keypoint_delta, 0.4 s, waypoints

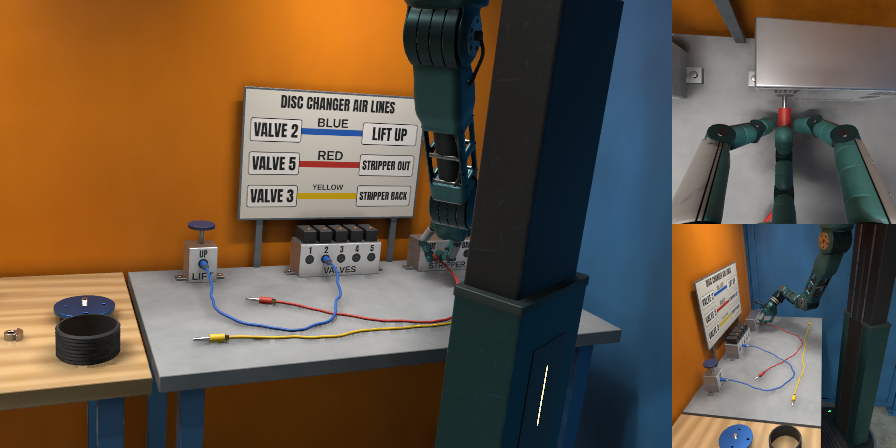R 294 458 1576, -9 90 43, 99 14 -9, 20, tips 0 -22 152, 19 11 152, 10 -6 134. Base. Camera 1356, 2 24 97, 100 -8 0

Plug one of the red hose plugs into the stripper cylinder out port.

R504502490495500501504501500t500500500i500500500m500500500 B500500500
